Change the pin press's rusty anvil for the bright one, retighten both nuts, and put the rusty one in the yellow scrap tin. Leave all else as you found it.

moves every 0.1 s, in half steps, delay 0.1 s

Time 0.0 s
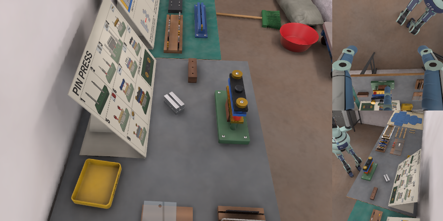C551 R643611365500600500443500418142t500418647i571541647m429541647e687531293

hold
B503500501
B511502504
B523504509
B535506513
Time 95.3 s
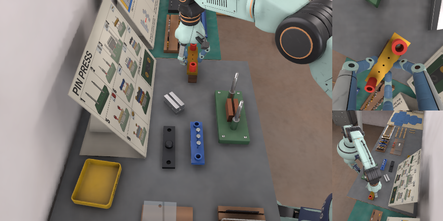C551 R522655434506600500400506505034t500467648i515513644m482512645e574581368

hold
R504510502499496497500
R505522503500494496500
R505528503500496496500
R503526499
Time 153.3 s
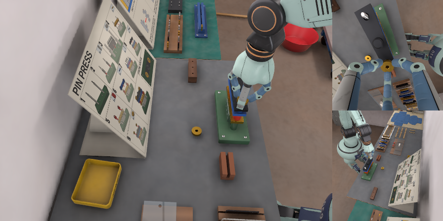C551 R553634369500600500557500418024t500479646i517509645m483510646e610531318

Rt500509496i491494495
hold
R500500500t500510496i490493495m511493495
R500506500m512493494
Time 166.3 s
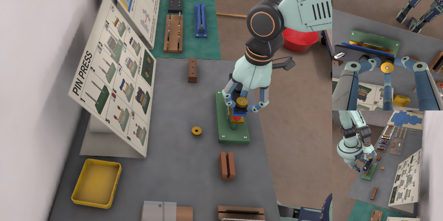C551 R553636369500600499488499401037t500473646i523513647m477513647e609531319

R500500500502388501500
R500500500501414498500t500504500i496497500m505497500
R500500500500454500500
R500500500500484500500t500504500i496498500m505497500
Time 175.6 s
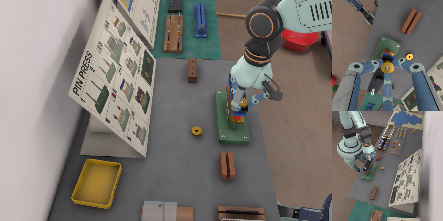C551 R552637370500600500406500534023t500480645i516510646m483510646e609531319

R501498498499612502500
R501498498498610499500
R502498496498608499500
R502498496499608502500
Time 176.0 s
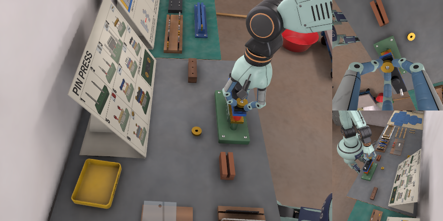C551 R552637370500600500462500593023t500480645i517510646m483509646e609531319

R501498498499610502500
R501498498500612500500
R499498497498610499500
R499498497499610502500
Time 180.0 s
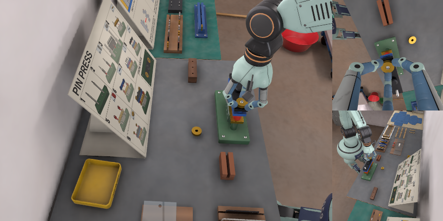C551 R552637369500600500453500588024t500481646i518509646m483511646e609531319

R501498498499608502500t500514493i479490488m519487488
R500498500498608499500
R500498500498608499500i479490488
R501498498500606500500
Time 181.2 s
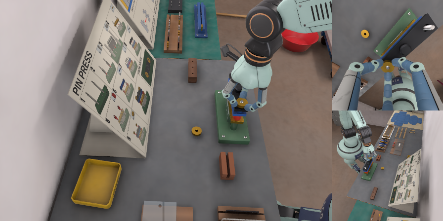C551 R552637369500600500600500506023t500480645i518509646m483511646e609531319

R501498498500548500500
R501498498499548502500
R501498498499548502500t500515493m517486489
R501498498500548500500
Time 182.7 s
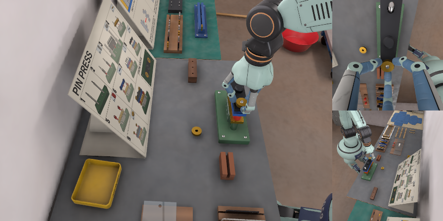C551 R553637369500600500587500450031t500476646i522510646m480512646e609531319

Ri503503500
hold
hold
R500480500i500501500
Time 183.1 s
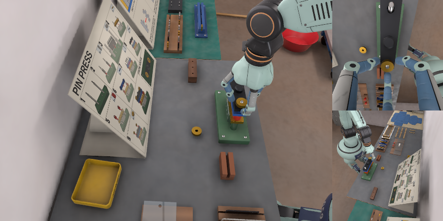C551 R553637369500600500587500450041t500471646i525514646m476514646e609531319

R497460501500496500500
R485460499500476500500
R469470499500450500500
R453492500500424500500
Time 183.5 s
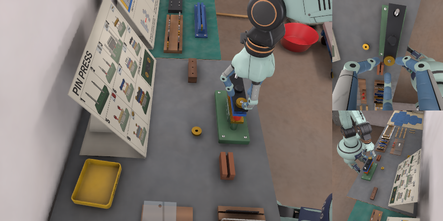C551 R549629369500600500595500467041t500471646i525515646m475514646e610531318

R446510499502408501500
R446522499502400501500
R447524497500398500500
R449528498500398500500
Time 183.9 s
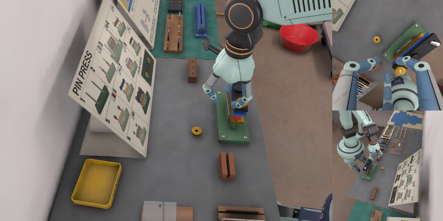C551 R538633369501600500592499539041t500471646i525515646m475514646e602534323

R451530499499402502500
R453534500499398502500
R457538500502398501500
R467544498502398501500
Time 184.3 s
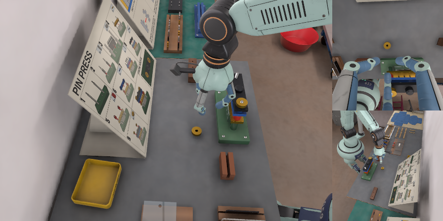C551 R527640369501600500539500592041t500471646i525515646m475514646e593539327

R480550499499400502500
R493554501499402502500
R500556500502400501500
R501556498502400501500
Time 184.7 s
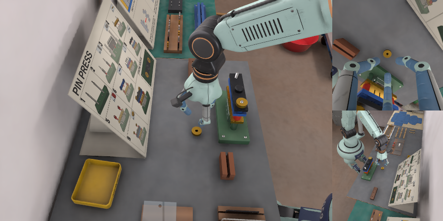C551 R525652368500600500466500594041t500471646i525515646m475514646e588542330

R500558500500400500500
R500552500500418500500
R500540500500442500500
R500522500500468500500
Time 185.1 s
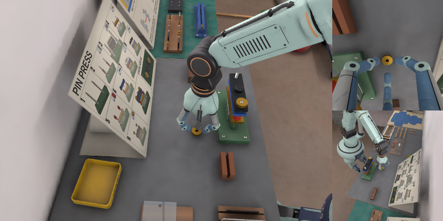C551 R525663368500600500417500556041t500471646i525515646m475514646e583546333

hold
hold
hold
hold
R501510498
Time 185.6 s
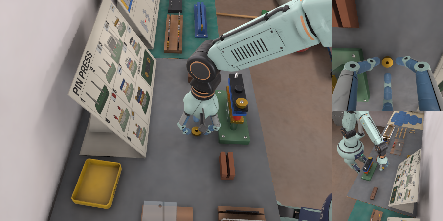C551 R525664368500600500415500553041t500471646i525515646m475514646e582546333

R503518499
R503520499499500502500
R500518500
R500512500
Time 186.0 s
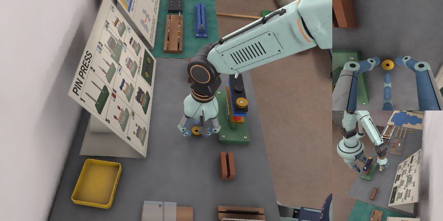C551 R525667368500600500415500553041t500471646i525515646m475514646e581548334

hold
hold
Rt500505500i496497500m504497500
R500500500t500502500i499499500m501499500
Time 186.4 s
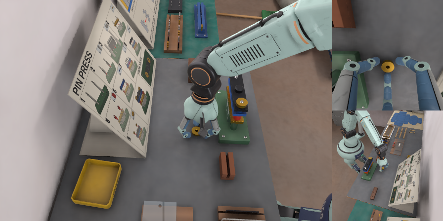C551 R525668368500600499415500553040t500472646i525514646m476514646e581548334

Rt500506499i493496498m507496498
Rt500504500i496498500m503498500
hold
Rt500503501i498499501m502499501
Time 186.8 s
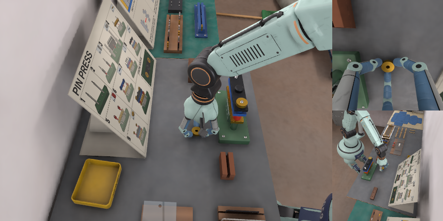C551 R525668368500600500415500553029t500478646i520511646m480511646e581548334

Rt500504501i497498501m503498501
Rt500499500i496498500m504498500
Rt500504498i495497498m505498498
Rt500510495i488493494m511494494
Rt500516493i482490490m518490490
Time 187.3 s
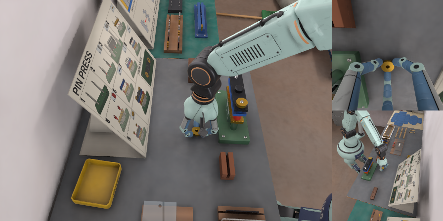C551 R525668368500600500415500553025t500480646i518510647m482510646e581548334

Rt500515493i482490490m518490490
Rm517489490
Ri482490490
Rm516489491
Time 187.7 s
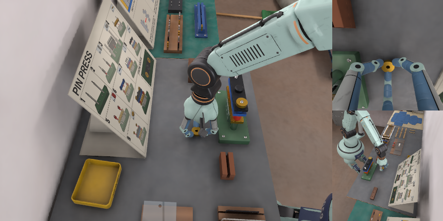C551 R525668368500600500415500553024t500481646i518510646m483511646e581548334

hold
hold
R500478500502492501500
R500454500502478501500
R505434503500448500500
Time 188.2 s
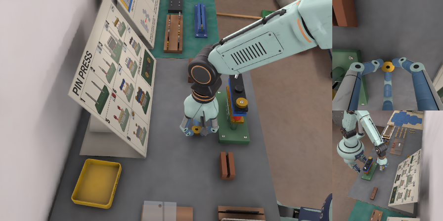C551 R525664368499600500411499546023t500481646i518510646m483510646e583546333

R512420511501420498500
R528418529501406498500
R546422545501404498500
R557424555500402500500
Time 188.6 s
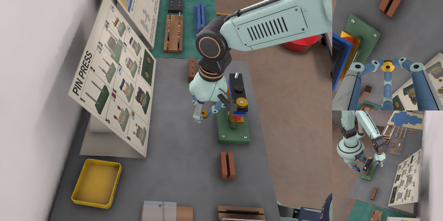C551 R531646374499600500402499482023t500481646i518510646m483510646e592540330

R563428561500400500500
R565432564503400499500i481491490m515488491
R564436563503400499500
R561444560501400498500
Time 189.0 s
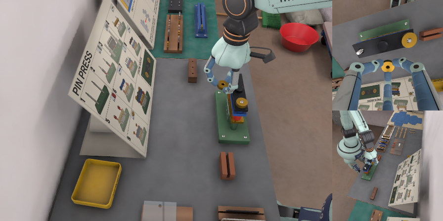C551 R545631387499600500441499419023t500481646i517510646m482510646e601536328

R555454554504400497500
R540480540504400497500
R523506524503402499500
R510528510501422498500
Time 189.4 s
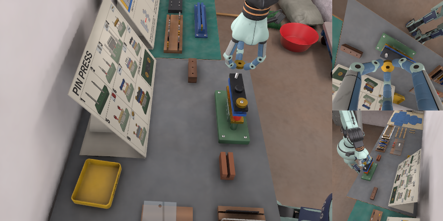C551 R554626396499600500511500401023t500481646i517510646m482509646e603535330

R503536504501442498500i483490490m517490491
R500524500500468500500
R501508498500490500500
hold
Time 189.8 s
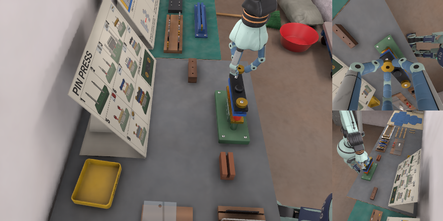C551 R554631397500600499538500408023t500481646i517510646m482510646e602536331

hold
R496500503
R495502504503500499500
R496506503
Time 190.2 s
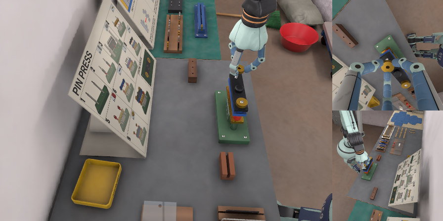C551 R554631397500600500538500408023t500481646i517510646m482510646e602536331

R498508499
R500510500
R500512500
R500508500
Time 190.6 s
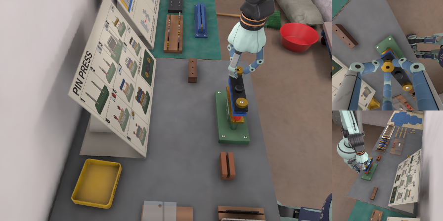C551 R554634397500600501538501408023t500481646i517510646m482510646e601537332

hold
hold
R500506500i482489489m518489489
R500512500500504500500t500515493i481489489m519489489
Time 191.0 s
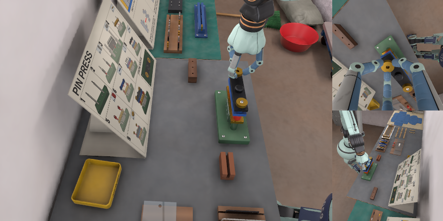C551 R554634397500600501538501408023t500481646i517510646m482510646e601537332

R499510502500522500500
R499502502499544502500i480489488
R500502500499562502500
R500502500500578500500
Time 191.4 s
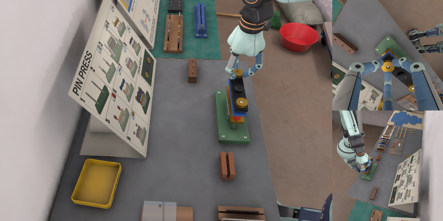C551 R554635397500600501510501400023t500481646i518509646m483511646e601537332

R499502502500592500500
R499502502499604502500
R500502500499606502500m517487489
R499502502497606501500
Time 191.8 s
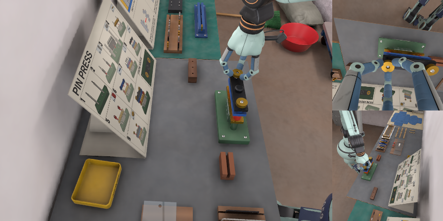C551 R554635397500600501439501421023t500481646i518509646m483511645e601537332

R499502502497606501500
R499502502499608502500
R499502502500608500500
R497502501500610500500
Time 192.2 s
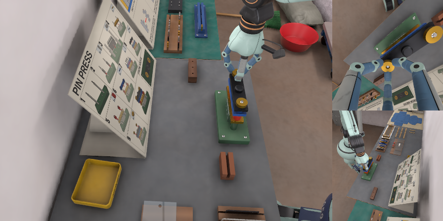C551 R554635397500600500400500490023t500481646i518509646m483510645e601537333

R497502501499608502500i479491488
R499502502499606502500
R499502502499606502500
R499502502499608502500
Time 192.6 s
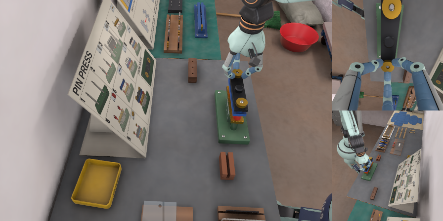C551 R554635397500600500424500566023t500480646i517509645m483509645e600537333

R499502502500608500500
R499502502500608500500
R499502502501608503500
R499502502501608503500
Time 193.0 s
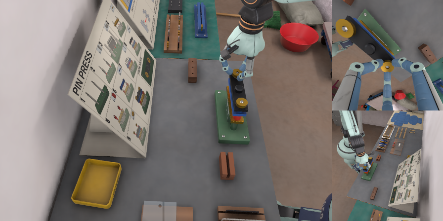C551 R554636397500600500497500600023t500480646i517509645m482509645e601537333

R499502502499608502500
R499502502499606502500
R499502502500610500500
R499502502500610500500
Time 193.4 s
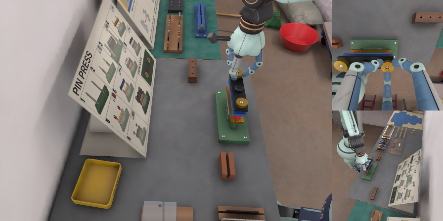C551 R554636397500600500571500570023t500480646i517510645m482509645e600537333

R499502502499608502500
R500502500499606502500t500516492i481490490m519488489
R500502500500608500500
R500502500500610500500
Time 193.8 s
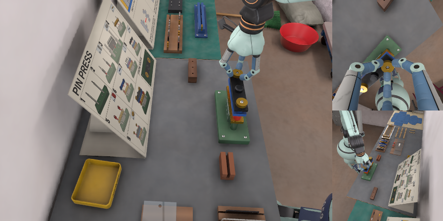C551 R554636397500600500600500496023t500481646i517510645m482509645e601537333

R500502500500608500500
R499502502500602500500t500512495i485492493m514490493
R499502502500568500500t500504499i495497498m505497498
R500502500500520500500t500499500i501500500m499500500
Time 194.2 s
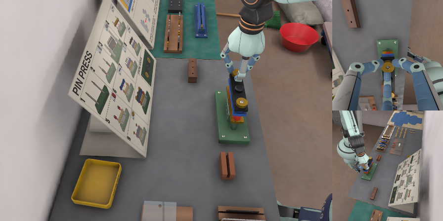C551 R554636397500600501575500434024t500481646i517510646m482510646e600537333

R500502500500462500500t500497500i502501500m497501500
R500502500500414500500t500496500i502502500m497501500
R500502500500392500500
R500500500501388498500
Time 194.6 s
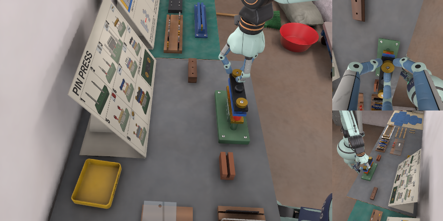C551 R554636397500600500598500478031t500477646i520512646m479511646e601537333

R500500500501388498500t500498500i502501500m499501500
R500500500500390500500t500498500
R500500500500390500500i502501500m499501500
R500500500501388498500i502500501m499501501
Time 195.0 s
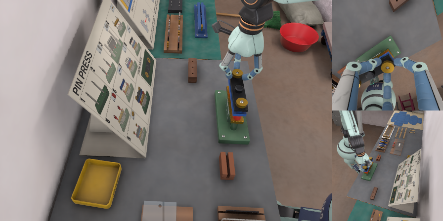C551 R554636397500600500581500558034t500474646i521513646m478512646e600537333

R500500500501388498500
R500500500500392500500t500499500
R500500500500392500500
R500500500500392500500
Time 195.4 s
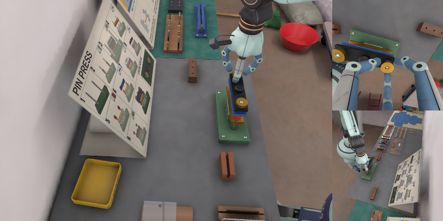C551 R554636397500600501511499599037t500474646i523513647m477513647e600537333

R500500500501390498500
R500500500501390498500
R500500500501390498500
R500500500500392500500
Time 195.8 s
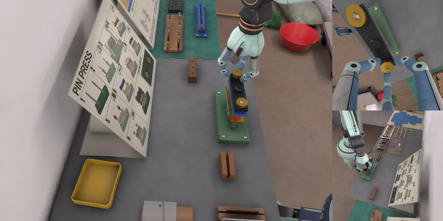C551 R554636397500600501434500575037t500473646i523513647m477513647e600537333

R500500500500390500500
R500500500501390498500
R500500500501392498500
R500500500501390498500
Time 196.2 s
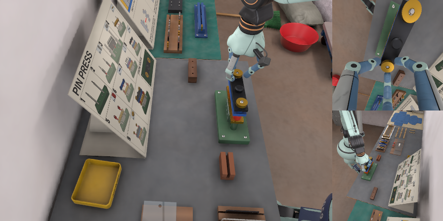C551 R554636397500600501400500501037t500473646i523513647m477513647e600537333

R500500500500390500500
R500500500500390500500
R500500500501390498500
R500500500503392499500
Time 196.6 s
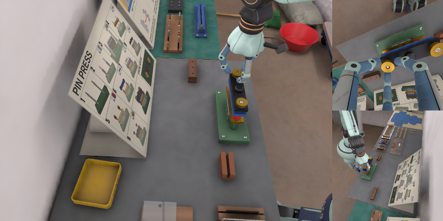C551 R554636397500600500432500426037t500473646i523513647m477513647e600537333

R500500500500392500500
R500500500501390498500
R500500500501390498500
R500500500500398500500t500504501i495498500m505498500
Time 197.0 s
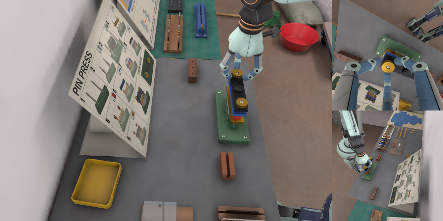C551 R554636397500600500509500400037t500473646i523513647m477513647e600537333

R500500500500434500500
R500500500502472501500t500505500i495497500m505497500
R500500500t500504499i498499499
Rt500505498i494496497m506497497
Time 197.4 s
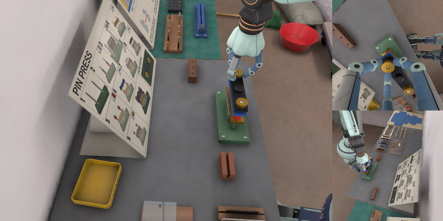C551 R554636397500600501539501408028t500478647i519511647m481511647e601537333

Rt500509496i487492493m513493493
Rt500514493i481489489m519489489
R500500500500508500500i481489489
R499498502500546500500t500513494
R499498502500588500500i481489490m519490490
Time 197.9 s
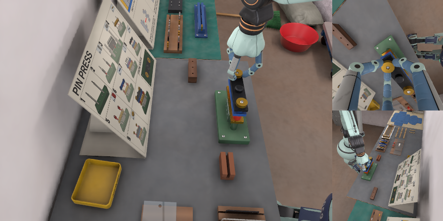C551 R554636397500600501532501405024t500481645i518510646m483510646e600537333

R500498500499606502500t500514493i479489488m519488488
R500498500499610502500
R500498500497608501500
R500498500497608501500i478490488
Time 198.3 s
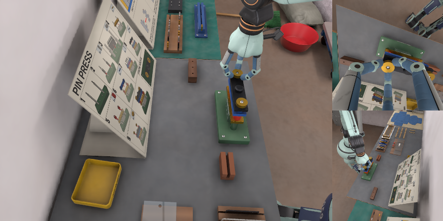C551 R554636397500600501455500411023t500481645i519509646m484510646e600537333

R500498500500610500500
R500498500500612500500
R500498500499610502500
R500498500499612502500i478491488m517487489
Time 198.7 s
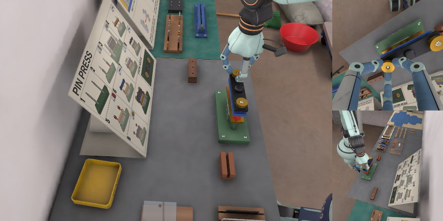C551 R554636397500600501404500473023t500481645i519509646m484510646e600537333

R498498499499608502500
R497498501499610502500
R499498502499610502500
R499498502500608500500
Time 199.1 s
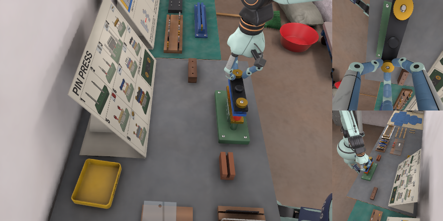C551 R554636397500600500416500554023t500480646i518509646m483509646e600537333

R499498502500608500500
R499498502499610502500
R500498500499612502500
R499498502499610502500i480492489m519490489
